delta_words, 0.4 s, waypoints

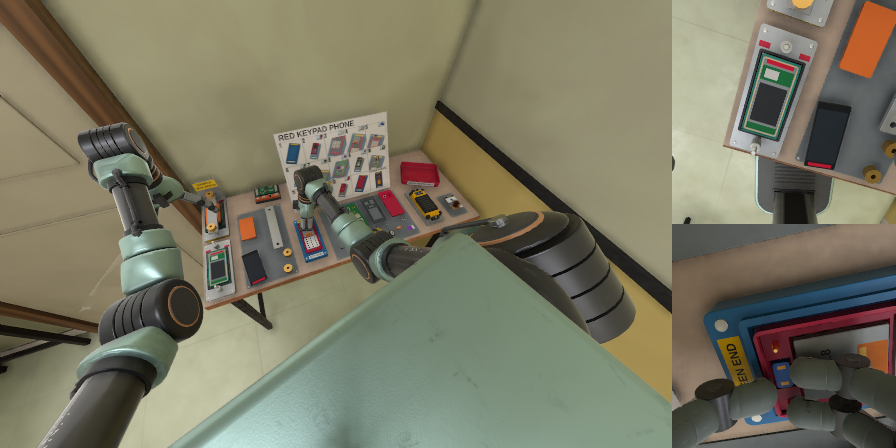R -121 712 488, -17 99 -3, 19 0 -98, 5, tips 0 -12 129, 12 11 130, -12 9 130. L -399 490 346, 0 100 0, 82 0 57, 126, tips 0 75 145, 12 -74 147, -12 -74 147. Base. Head -35 55. Camera 735, 0 82 57, 100 0 0

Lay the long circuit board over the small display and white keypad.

R left 1 up 12 open 2t500499500i500500501m500502500 L right 0 tipaway 0 B500500500 E501500
